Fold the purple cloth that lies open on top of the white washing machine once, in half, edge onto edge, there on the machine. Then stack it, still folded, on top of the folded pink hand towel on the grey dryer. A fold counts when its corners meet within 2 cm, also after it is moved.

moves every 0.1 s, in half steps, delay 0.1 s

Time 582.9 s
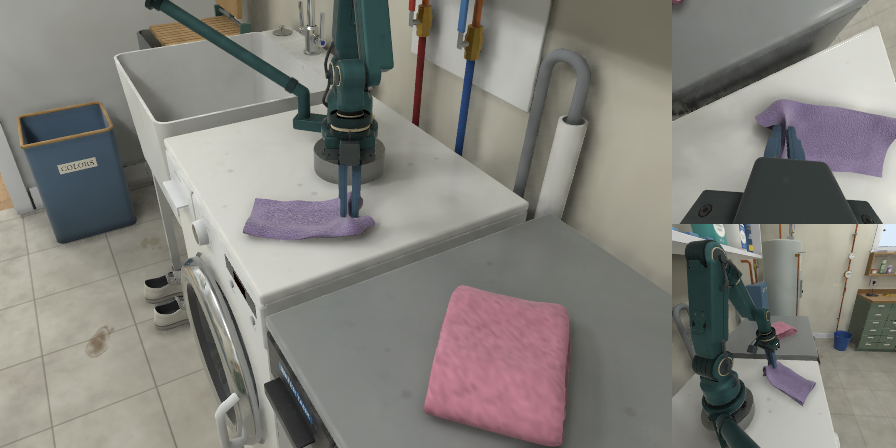C536 R503637454500599485400500503008

R498394483490498503500
R500388478486498503500
R502384472482496504500
R503382465478494506500
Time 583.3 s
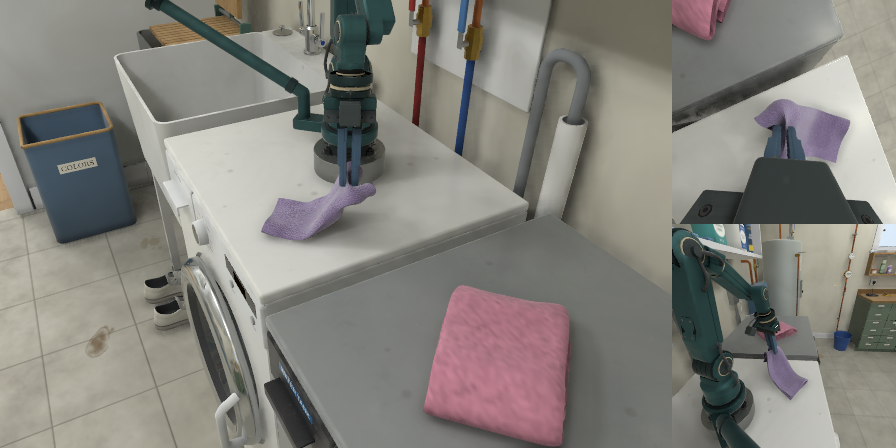C536 R503617451498597478400499502008

R510388453475492508500
R519394439471488510500
R527402424469484513500
R530410416468480516500
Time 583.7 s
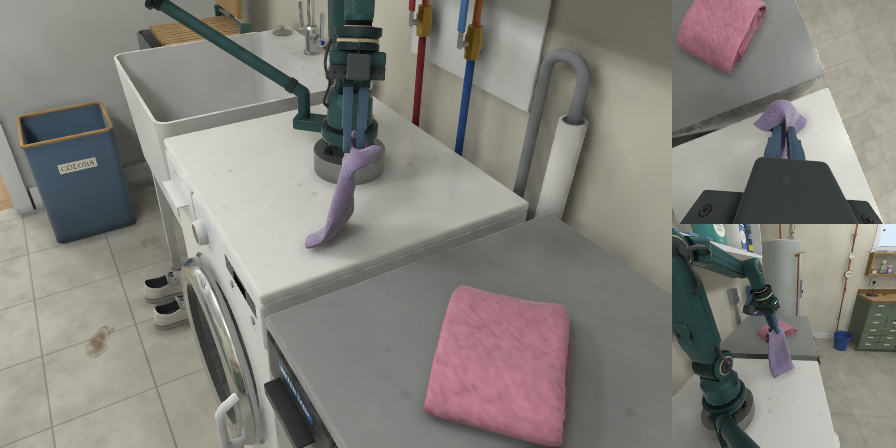C536 R505598442495593463400493496008

R530422412469478518500
R531434413469474518500
R527450415470472521500
R525464419472470525500
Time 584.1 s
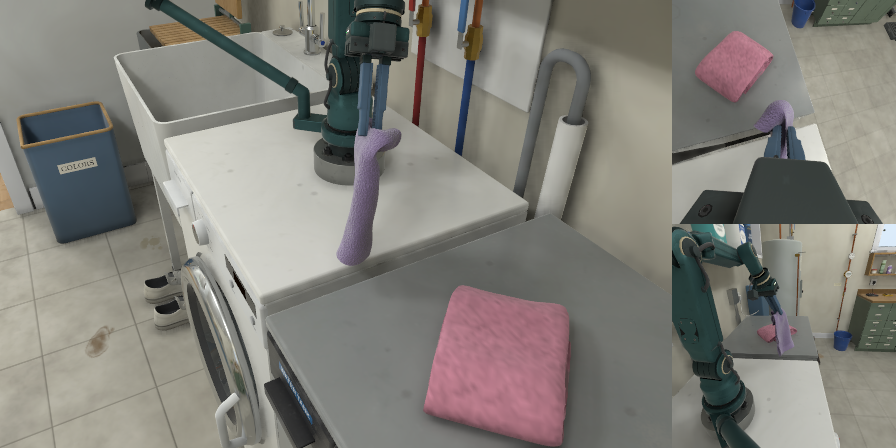C536 R510587429492585448402483486008

R521476421474470528500
R521480421474470528500
R522482422477470529500
R522482422477472529500
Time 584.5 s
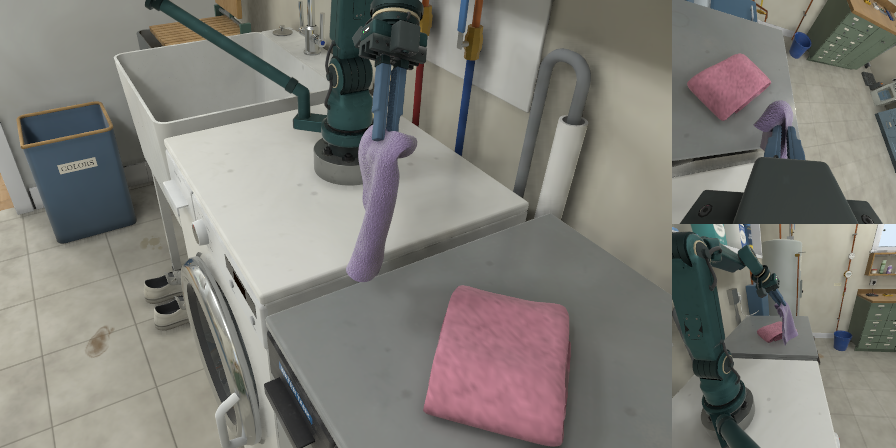C536 R514582413489573433412462473008

R522484422477472529500
R523486420477472529500
R526490418478474533500
R531492418477474536500
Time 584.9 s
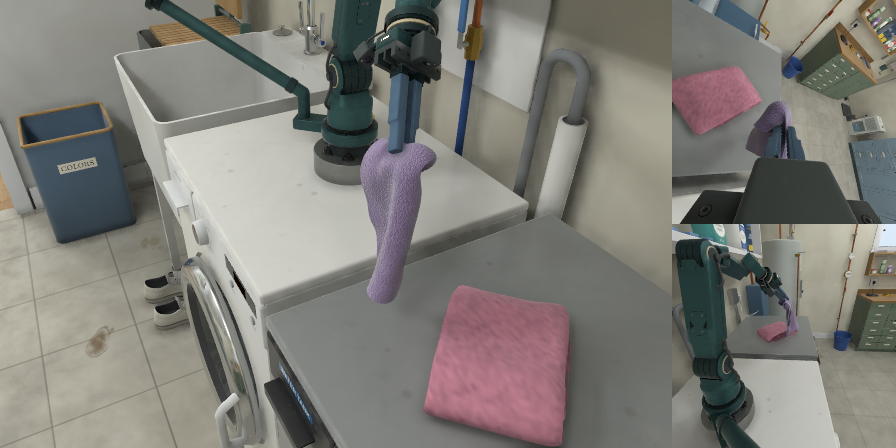C536 R518580399489562422425443466007

R534494416477476536500
R535496418477476536500
R534498416477476536500
R535498418477476536500
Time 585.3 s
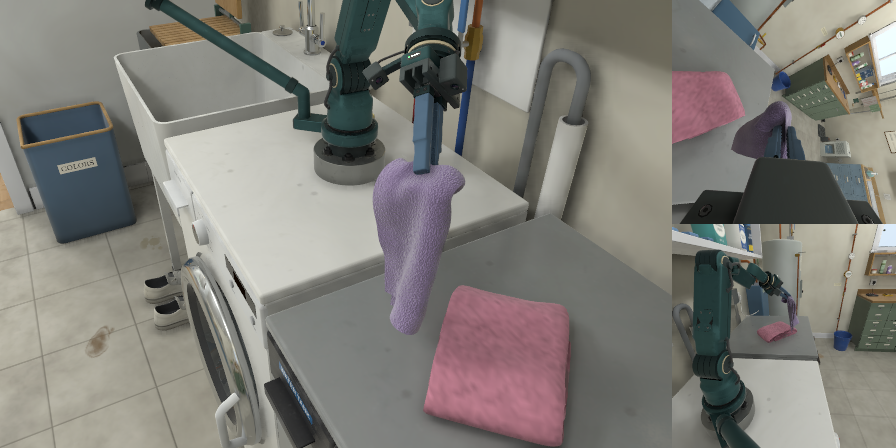C536 R523580387488551415442427465007

R534500421479478535500
R535500422479482535500
R535502427478486533500
R535504431480488532500
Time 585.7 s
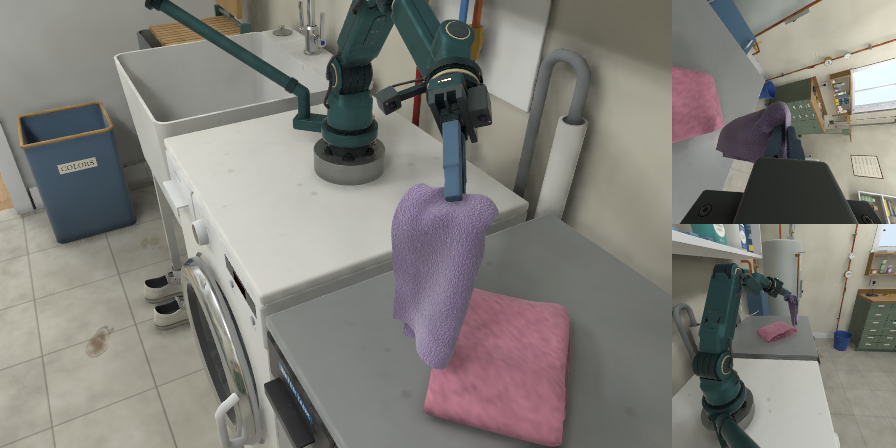C536 R529580373490538408463413468007

R536506433479490530500
R537506435479492530500
R536506438481492529500
R533504441483492529500
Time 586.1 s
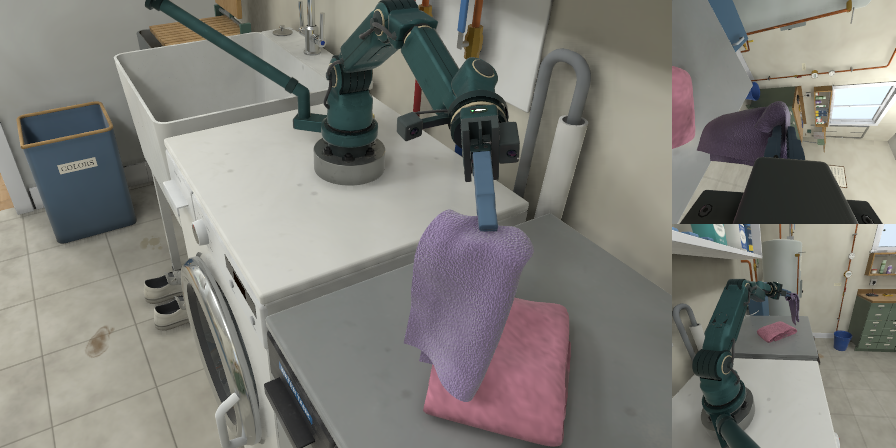C536 R536581362490525404481405477007

R526504454486494522500
R519504466488496517500
hold
R505500491496498504500
